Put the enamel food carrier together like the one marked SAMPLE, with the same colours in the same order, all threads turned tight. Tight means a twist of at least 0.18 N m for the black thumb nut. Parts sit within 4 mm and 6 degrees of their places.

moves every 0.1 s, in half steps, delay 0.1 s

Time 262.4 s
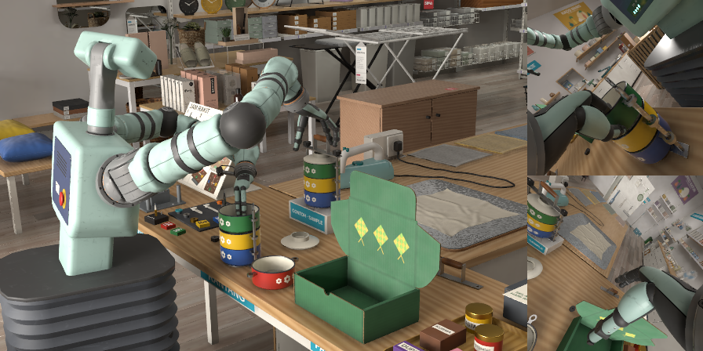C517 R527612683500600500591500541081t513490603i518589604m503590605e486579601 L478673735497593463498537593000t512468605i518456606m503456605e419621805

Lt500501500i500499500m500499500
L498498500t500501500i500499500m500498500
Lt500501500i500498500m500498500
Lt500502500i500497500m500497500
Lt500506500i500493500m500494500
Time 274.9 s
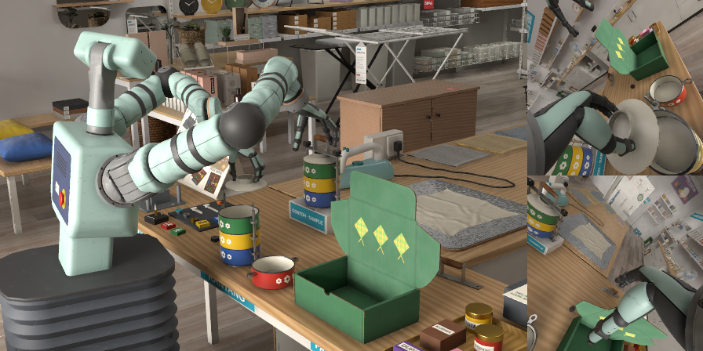C517 R527612683500600500591500541081t513490603i518589604m503590605e486579601 L481644723503600503405502531048t513492604i518432605m503431605e425589796

L482558491500494500500
L496556499500498500500
L498542500
L496520501
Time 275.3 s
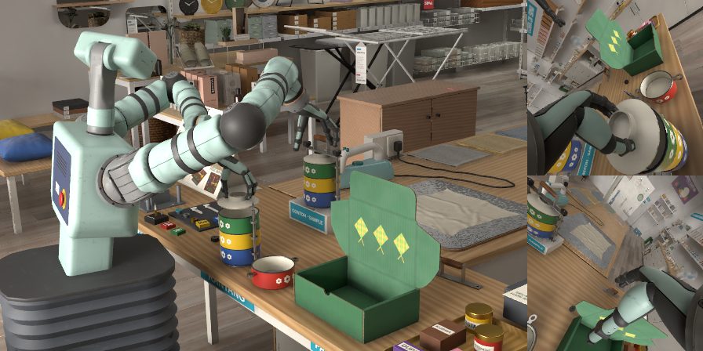C517 R527612683500600500591500541081t513490603i518589604m503590605e486579601 L477656721502600503404501527048t513492605i518432605m503431605e429593794

hold
hold
L498496500
hold
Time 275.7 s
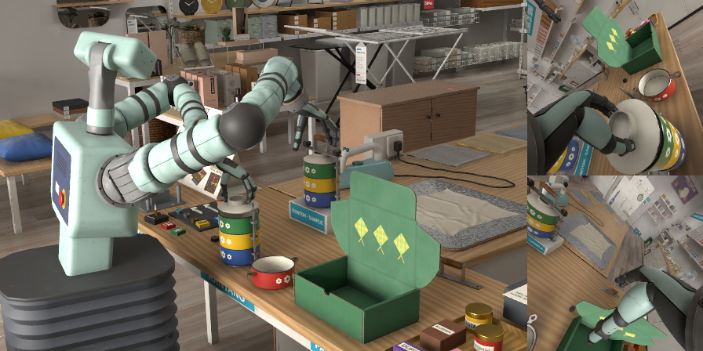C517 R527611683500600500591500541081t513490603i518589604m503590605e486579601 L477657721502600503404501527048t513492604i518432605m503431605e430595794

hold
L500498500
hold
hold
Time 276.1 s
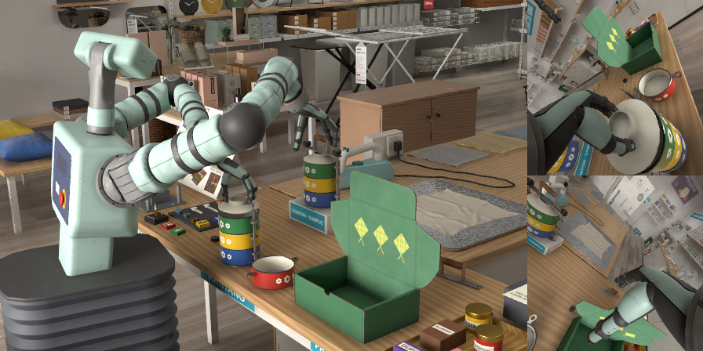C517 R527612683500600500591500541081t513490603i518589604m503590605e486579601 L478658721502600503404501527048t513492604i518432605m503431605e430595794

hold
L498504501500498500500
L496512501
L496514501
L498512501t501491500i500506500m500503500
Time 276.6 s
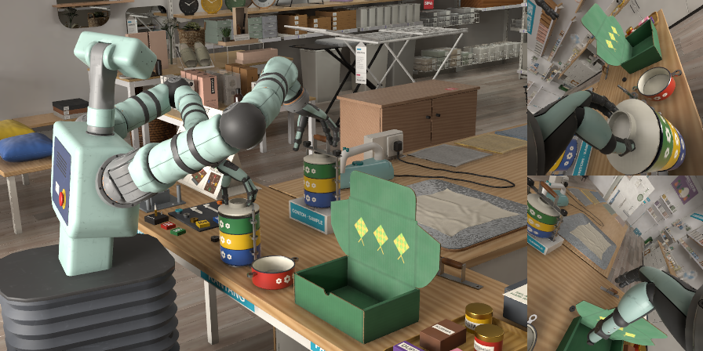C517 R527612683500600500591500541081t513490603i518589604m503590605e486579601 L477660721502600503404501526048t513492604i518432605m503431605e430596794

Lt500497500i500502500m500501500
Lt500501500i500499500m500499500
Lt500501500i500499500
Lt500502500i500498500m500498500
Lt500502500i500497500m500497500
Lt500505500i500493500m500493500
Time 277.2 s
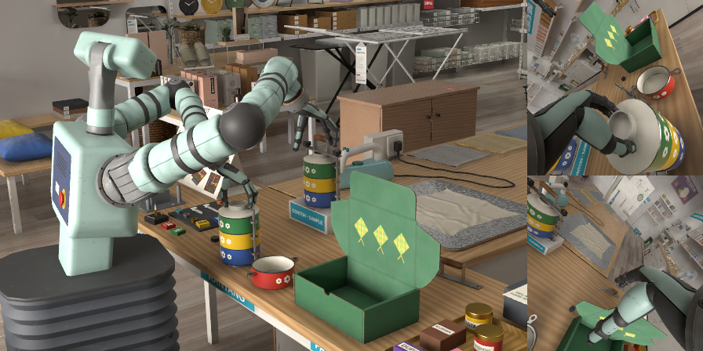C517 R527612683500600500591500541081t513490603i518589604m503590605e486579601 L477661721502600503404501526052t513494605i518430605m503430605e431598794

Lt500504500m500495500
Lt500502500i499496500
hold
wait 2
R505490481501506502500t500505501i500495501m500494500 L498480500
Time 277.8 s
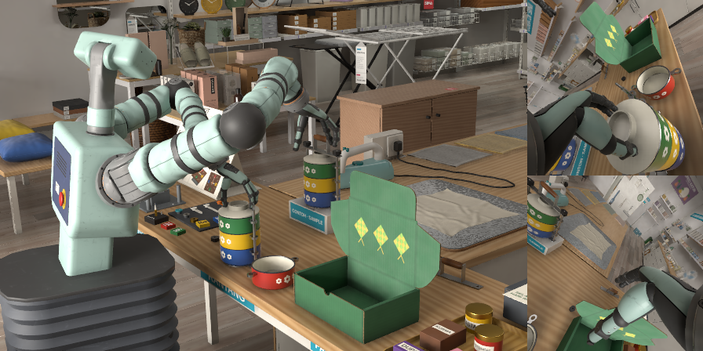C517 R527612683500600500591500541081t513490603i518589604m503590605e486579601 L477661721502600503404501526061t513497605i518424605m503424605e431598794

R512484460503514505500t500511501i500489501m500489500 L498460500
R521478435504524507500t500511501i500488501m500488500 L496440499
R528472414506530510500t500512500i500488500m500488500 L497426497
R533470405508532510500t500511500i500489500m500488500 L497422497
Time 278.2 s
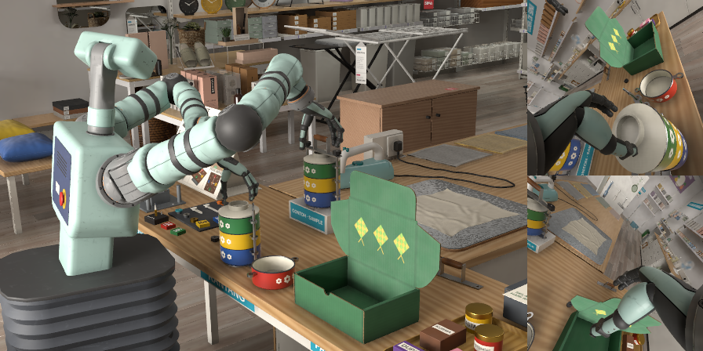C517 R530609674496600502595503531068t513499605i518579606m503580605e484580597 L477654721502600503404501526061t513497605i518424605m503424605e429592794

R535468402510536511500t500512500i500489500m500488500 L498426500
R536468400510536511500t500503500i500497500m500495500 L498442501
R534468399510536511500t500512499i500494499m500497499 L498462501
R534472401510536509500t500501500i500497500m500498500 L498480501
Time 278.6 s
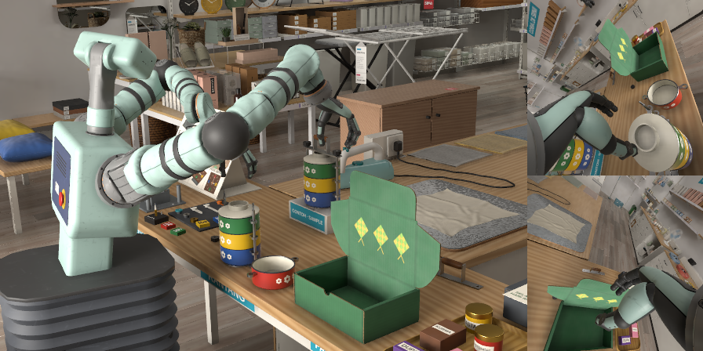C517 R538603652489599512599510506044t513510605i518567606m503567605e478581588 L477639720502600503404501526061t513497605i518424605m503424605e424583793

R532482407510536509500t500504500i500495500m500495500 L498492501
R524506430511536507500t501508499i500494500m500497500
R513530458509532504500t502524494i500484496m500492498
R505536479505522503500t500502500i500498500m500499500
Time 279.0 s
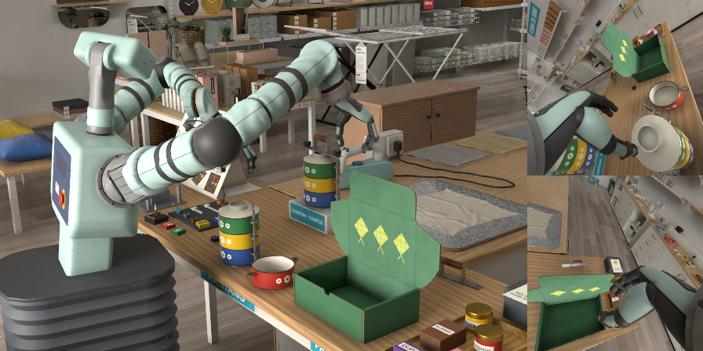C517 R545600633487596524596518480035t513515604i518562605m504564605e475583584 L477636720502600503404501526061t513497605i518424605m503424605e424581793

R500530494503514503500t499494501i500504501
R496514499502508500500i500509502
R495502503
hold
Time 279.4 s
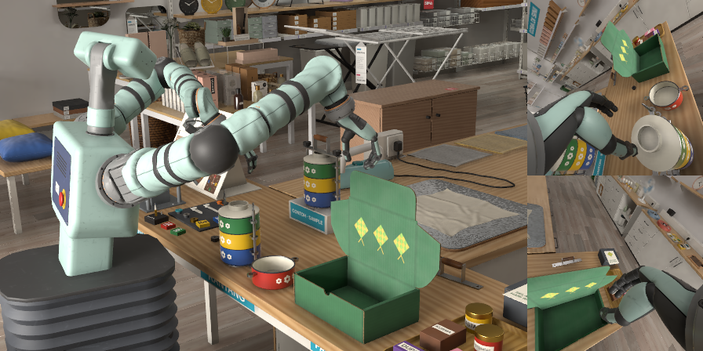C517 R547607630488595529593521469030t513519604i518561605m503562605e473586581 L477636721502600503404501526061t513497605i518424605m503424605e424581793

R498496501
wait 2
R497496503
hold
R495494503
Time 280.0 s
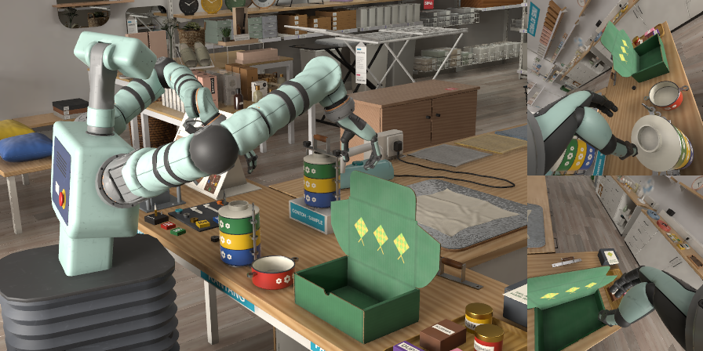C517 R547607630489595529593521469034t512516604i518563606m503563605e473586581 L477636721502600503404501526061t513497605i518424605m503424605e424581793

hold
hold
hold
B499499501
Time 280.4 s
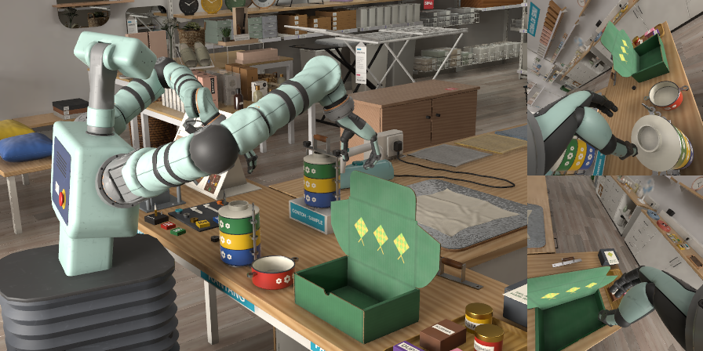C517 R546607631489595529593521469034t512516604i518563606m503563605e473585581 L477636721502600503404501526061t513497605i518424605m503424605e424581793

B498495505
B496489510
B493483516
B491477521
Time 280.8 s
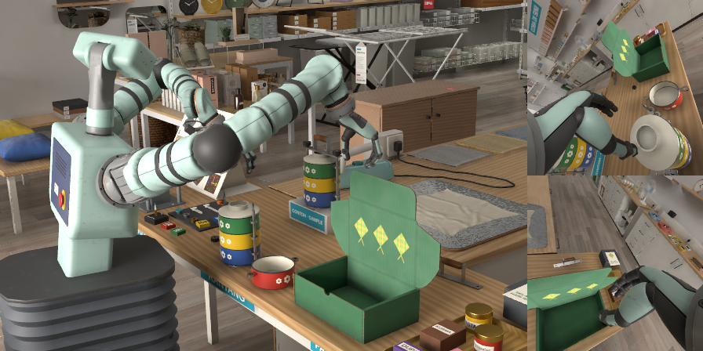C517 R547607632488595529593521471034t512516604i518563606m503563605e475585580 L476636720502600503403501524061t513497605i518424605m503424605e422581791

R498498493 B489471526
B487466530
B485462535
B483457539
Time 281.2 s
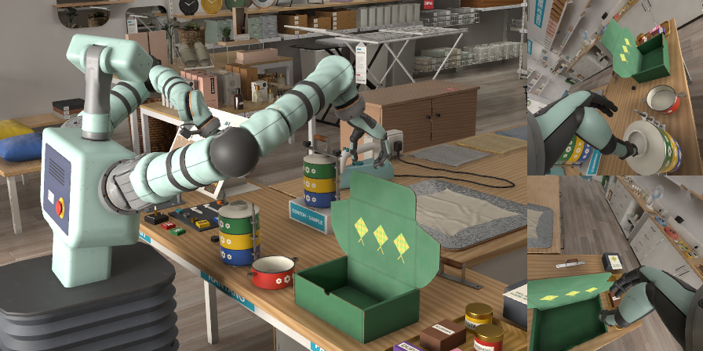C517 R552607630486595528595521479034t512516604i518563606m503563605e483585574 L474636712502600503401501516061t513497605i518424605m503424605e414581781

B482452544
B481448547
B479445550
B478442553
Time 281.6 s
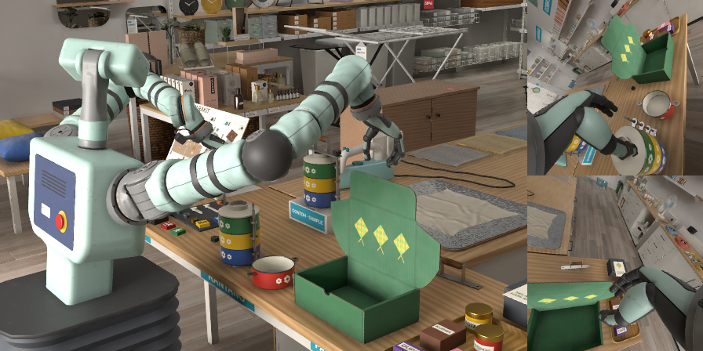C517 R559607631482595525598521492034t512516604i518563606m503563605e499585566 L470636701501600503400501502061t513497605i518424605m503424605e402581761

B478439556
B477436557
B477434559
B477434560
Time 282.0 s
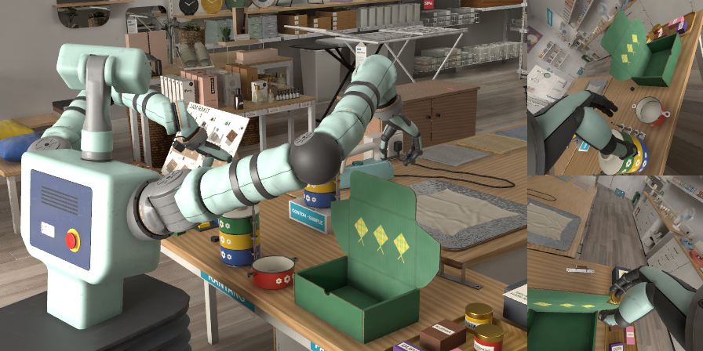C517 R568607632478595522597521509034t512516604i518563606m503563605e520585558 L469636686501600503401501484061t513497605i518424605m503424605e391581734

B476433561
B475433560
B476433560
B477434560
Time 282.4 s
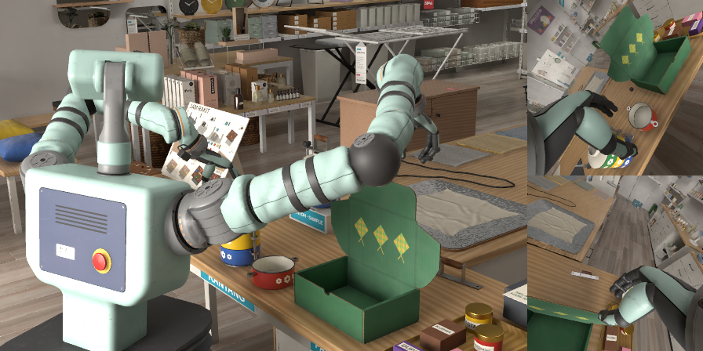C517 R578607636474595517594521527034t512516604i518563606m503563605e544585554 L470636669500600503406501466061t513497605i518424605m503424605e385582702

B477436559
B477438556
B478440553
B479443551
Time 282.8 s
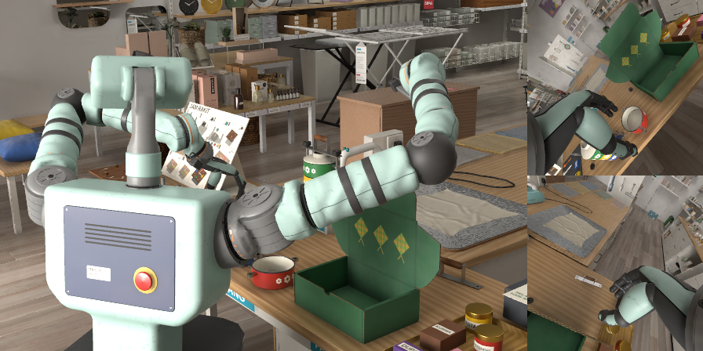C517 R587607641471595512587521544034t512516604i518563606m503563605e568585554 L474636655499600503414501450061t513497605i518424605m503424605e384582671

B480447549
B482451545
B483455541
B485459537
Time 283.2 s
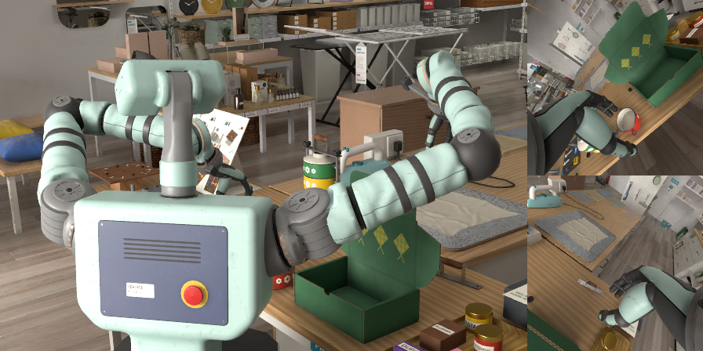C517 R593607646470595508580521556034t512516604i518563606m503563605e587585558 L479636643499600503422501438061t513497605i518424605m503424605e388582645

B486464533
B488470528
B490475523
B492480518
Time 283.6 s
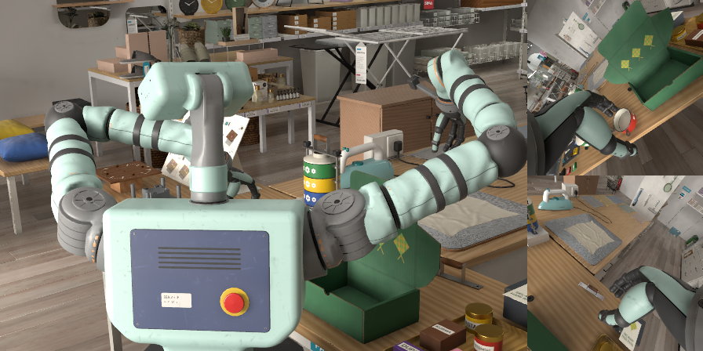C517 R596607650469595505574521564034t512516604i518563606m503563605e600585562 L484636636498600503428501430061t513497605i518424605m503424605e393582628

B495486513
B497492507
hold
hold
